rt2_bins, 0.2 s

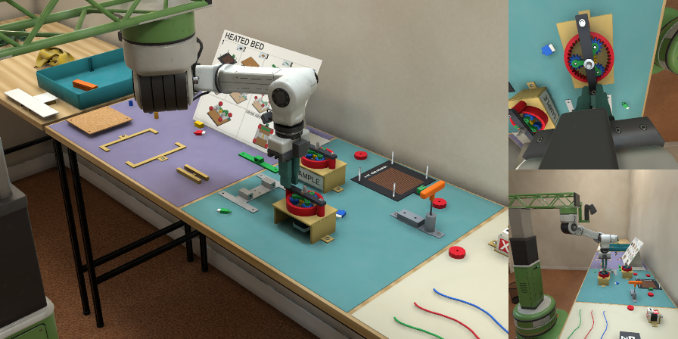R 622 -54 109, 0 0 -100, -100 -5 0, 13. Base. Camera -407 -1126 934, 57 67 -47, 75 -66 -3

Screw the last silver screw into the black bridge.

0 128 128 128 128 128 211 220 128 128 128
